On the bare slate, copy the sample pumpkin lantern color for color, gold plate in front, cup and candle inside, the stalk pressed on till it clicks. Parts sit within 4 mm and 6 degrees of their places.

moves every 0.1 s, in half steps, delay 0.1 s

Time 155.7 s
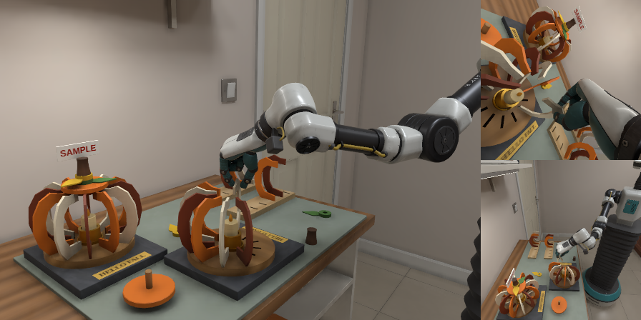C515 R499567451499593536403491521004t515533624i516561625m506543567r490541560l478540554e599540448

Rt501500500r500500503l501498503
R504490499r500500502l501499503
R503482499m500500502r500500502
R503466499m500500502r500500502
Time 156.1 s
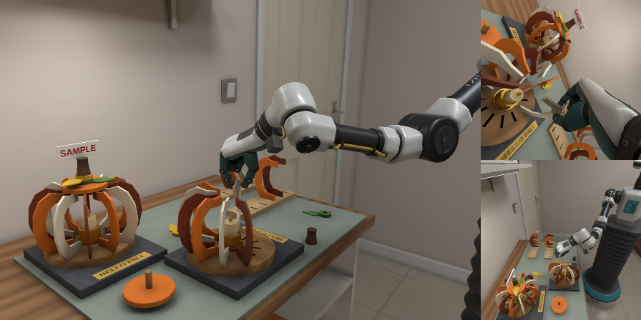C515 R499567451499593536403491521006t515532624i515563625m506543573r490541564l479538558e599540448

R502454501l500500501
R502446507500498500500
R498446518500494500500r500499501l500500501
R492460537502486501500l500501501
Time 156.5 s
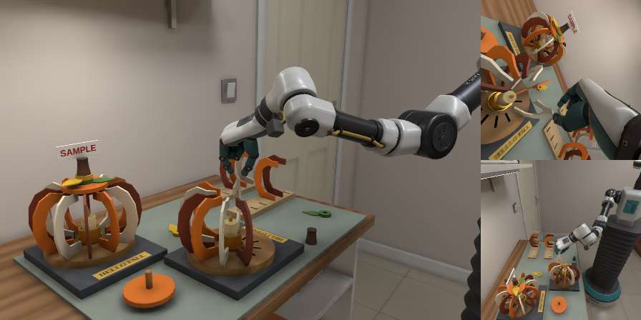C515 R499559451499593536403491520006t515532624i515562625m506543574r490541565l479538559e598538448

R485478558503480499500
R481494580504472499500
R478498596504468499500
R477504606504464499500
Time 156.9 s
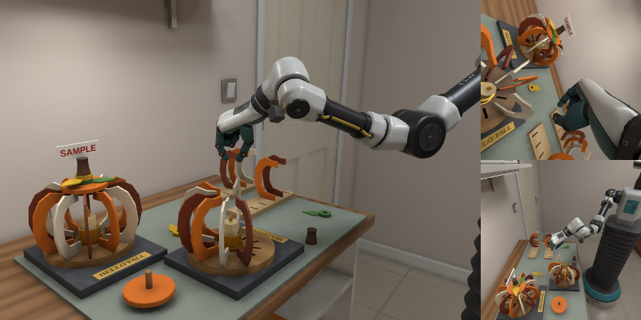C515 R495555464494593537401491506006t515532624i515562625m506543574r490540566l479539560e596539455

R478504611504462499500
R479506613506460502500
R483504614506460502500
R486504616506460502500
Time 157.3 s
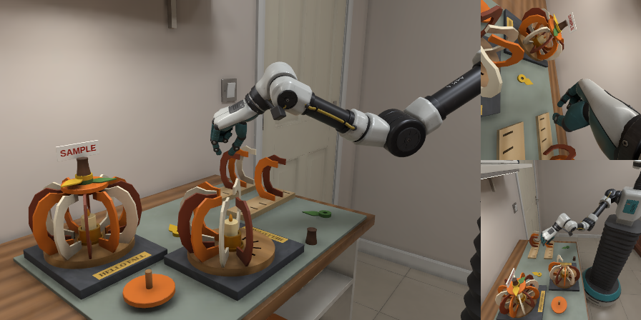C515 R490557485484591538402492480006t515532624i515562625m506543574r490540566l479539560e595542474

R490504617505460504500
R494504618505460504500
R498504620505460504500
R503502617505460504500
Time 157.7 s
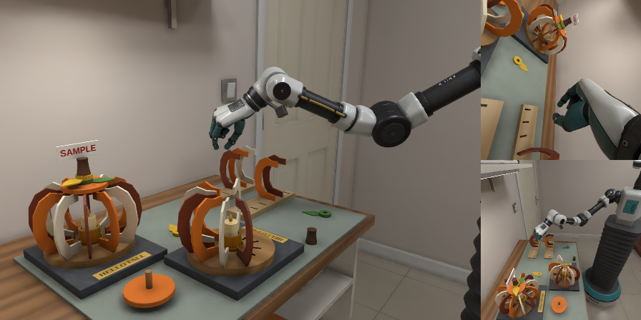C515 R487558508473590535411491455006t515532624i515562625m506543574r490540566l479539560e596540495

R509504613503462505500
R515502600502466507500
R518504586502470507500
R519504570503476505500
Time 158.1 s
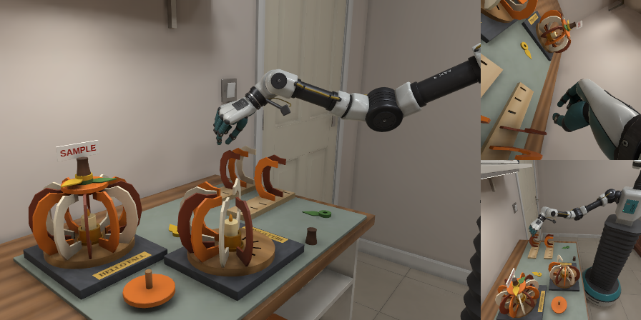C515 R488560529462588530425490434006t515532624i515562625m506543574r490540566l479539560e599533513

R518504554501480503500
R514500534501486503500
R510500520501492503500
R508498509
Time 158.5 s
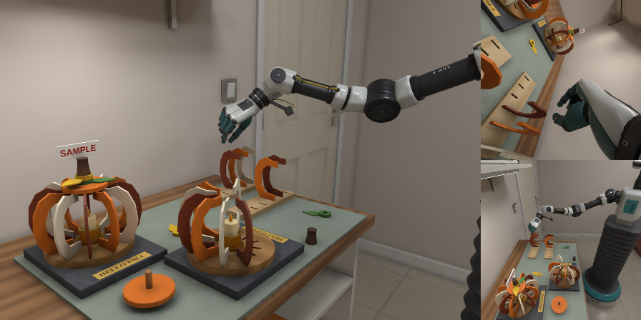C515 R490561539457586526434489426006t515532624i515562625m506543574r490540566l479539560e601528521

hold
R505496497
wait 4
R506496496
hold
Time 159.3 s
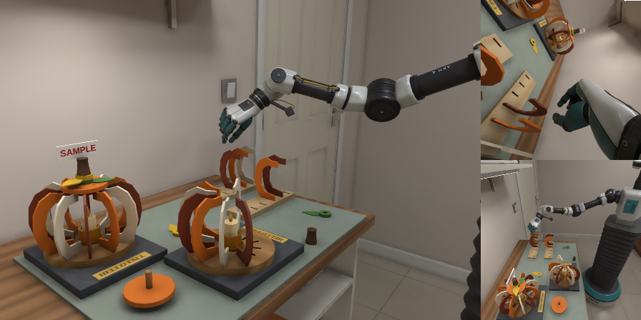C515 R491561540456586526434489425006t515532624i515562625m506543574r490540566l479539560e601528522

hold
hold
R505504497500498500500
R505514497
R505526497
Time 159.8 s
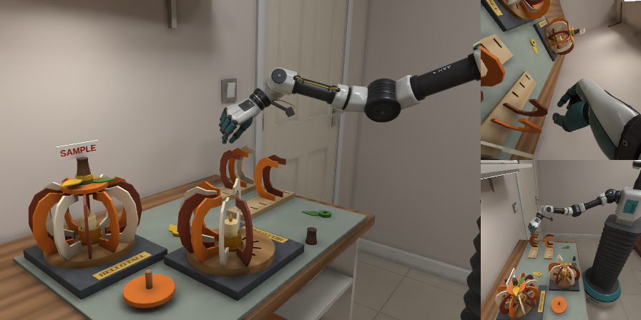C515 R491562540456586526435489425006t515532624i515562625m506543574r490540566l479539560e602528522

R503532497
R505534497
R503526497500500500500
R505518497
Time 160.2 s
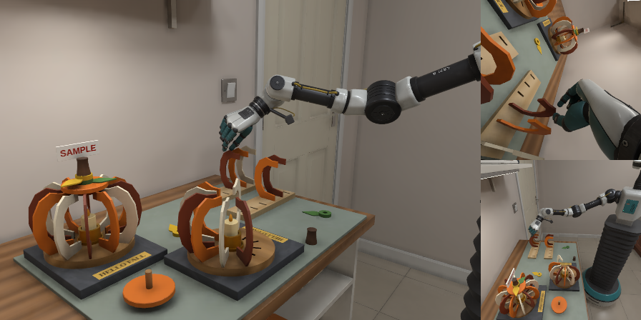C515 R491568540456586525435489425006t515532624i515562625m506543574r490540566l479539560e601529520

R503510497
hold
hold
hold
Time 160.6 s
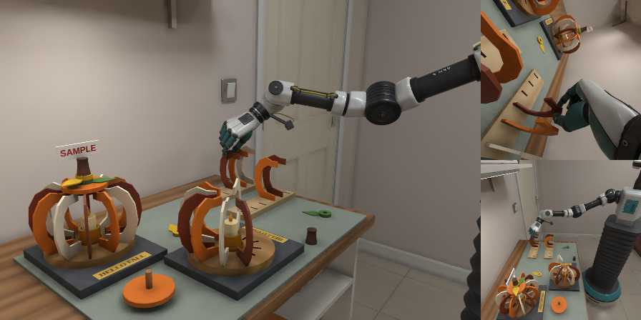C515 R491572540456586525435489425006t515532624i515562625m506543574r490540566l479539560e601529519

Rt500503500i501495500
hold
Rt500503500i501495500
Rt499503500i500495500
Rt499503500i500495500
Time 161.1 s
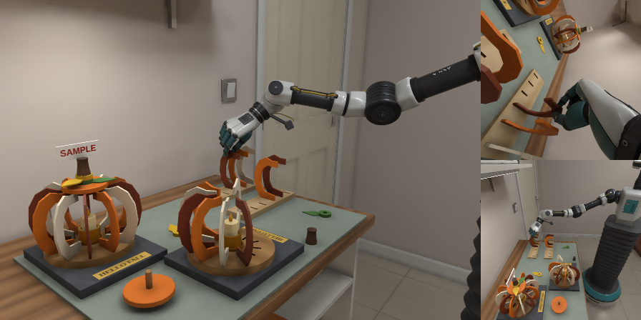C515 R491572540456586525435489425001t515535624i516558626m506543574r490540566l479539560e601529519

Rt500503501i501495500
Rt500503500i501495499
Rt501502500i501496499
Rt501506497i501493497m500500497r500501498l500500498
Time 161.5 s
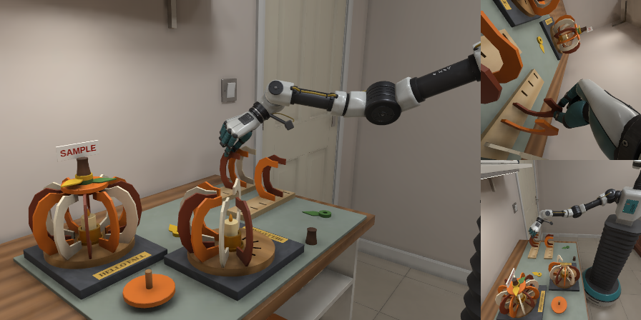C515 R491572540456586525435489425000t515537625i517554626m506543574r490540566l479539560e601529519

Rr500500497
R505492497t501508498i501493498m500500497l501500497
R505486497m500500497r500500497
R505476497m500500497r500500497l501501498
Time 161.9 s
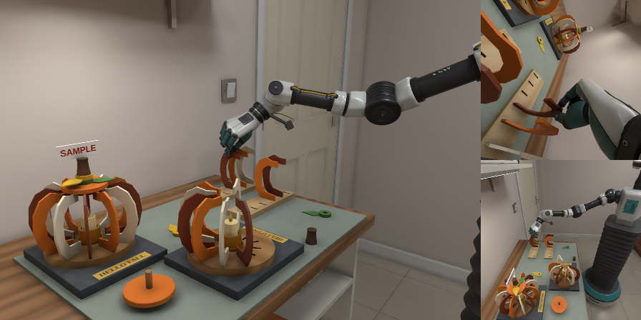C515 R491572540456586525435489425000t515537624i517553625m506543572r490540564l479539558e601529519

R505468497i501492498m500500497r500500497l500500498
R504460495m500500497r500500497l500500498
R500454487500502500500
R495454471500506500500m500501498r500501498l500501498
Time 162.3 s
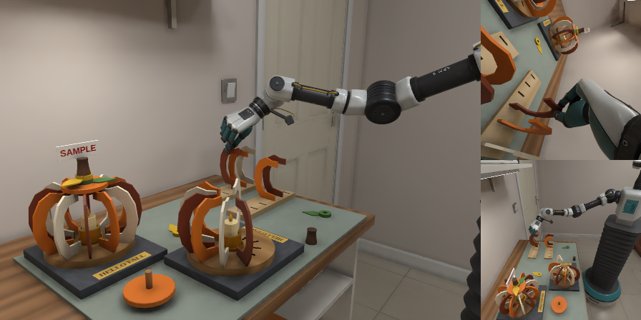C515 R491567539456586525435489425000t515537625i517553626m506543568r490540560l479540555e601529520

R488466447500508500500
R485478425500512500500
R481484405500514500500
R481488392500518500500
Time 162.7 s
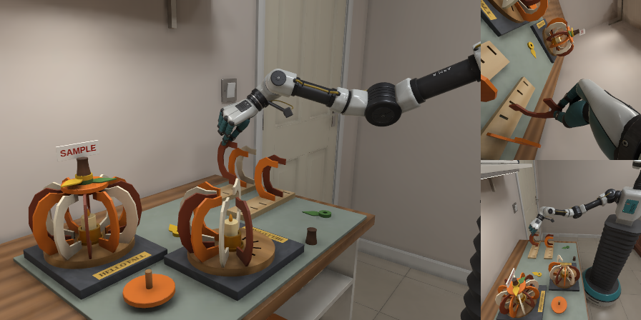C515 R488561531458586527431489428000t515537625i517553626m506544566r490541558l479541553e600531517

R484490383502518501500m500500499r499501500
R489490380502520501500
R494488380499520502500
R498488381499520502500
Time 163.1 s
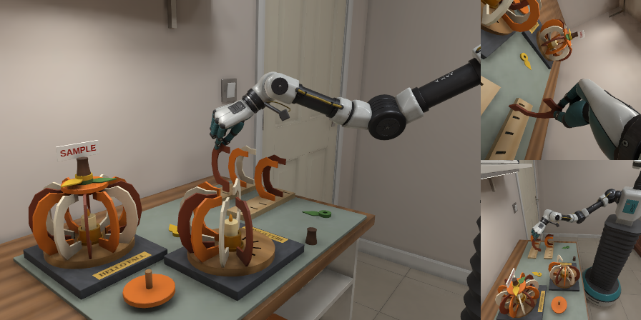C515 R485560510462586533423490437000t515537625i517553626m506544565r490542558l478541553e597538502

R502490382500520500500
R504490381502522501500
R508490382502522501500
R512492382502520501500
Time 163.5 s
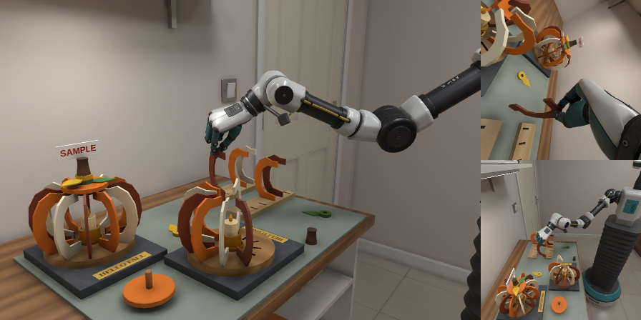C515 R484558488466586537415489448000t515537625i517553626m506544565r490542558l478541553e595542483

R516492383500520500500
R517498394500518500500
R517506406500516500500
R515510425502512501500
